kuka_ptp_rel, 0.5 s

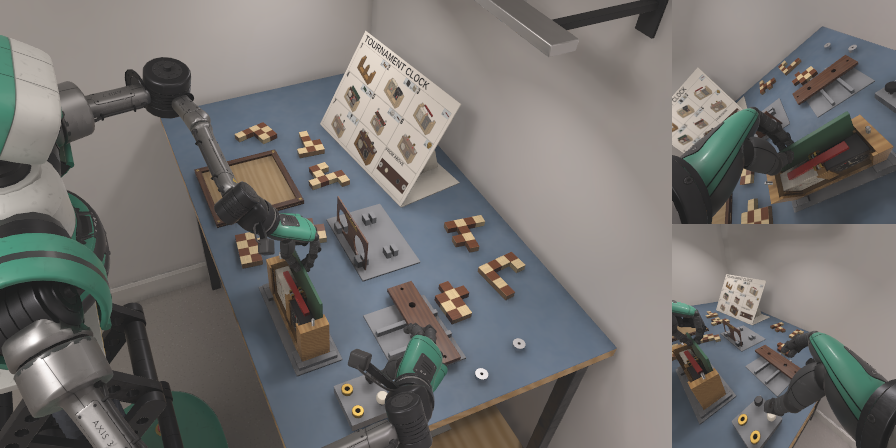R joints 28 60 -18 80 117 -63 -28, 518 -323 208, -5 62 -78, 88 40 25, 80, tips 15 -1 125, 23 94 126, 6 94 125, -10 41 66, -21 39 59. L joints 87 24 -100 109 42 -80 95, 459 -27 152, 3 -2 -100, -100 -1 -2, 1, tips 15 -38 124, 23 -53 126, 7 -54 125, -10 -42 56, -22 -41 52. Torso joints 319. Base. Camera 197 -835 1096, 28 66 -70, 92 -39 0

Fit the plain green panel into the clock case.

R: PTP_REL {A1 0.00, A2 0.05, A3 0.03, A4 0.05, A5 0.03, A6 -0.01, A7 0.04}
R: GRIP(80.2)
L: PTP_REL {A1 -2.44, A2 -0.69, A3 -3.22, A4 -2.00, A5 -3.94, A6 3.19, A7 2.46}
L: GRIP(0.0)
L: SET_index({index_x 0.3, index_y -0.8, index_z 1.0})
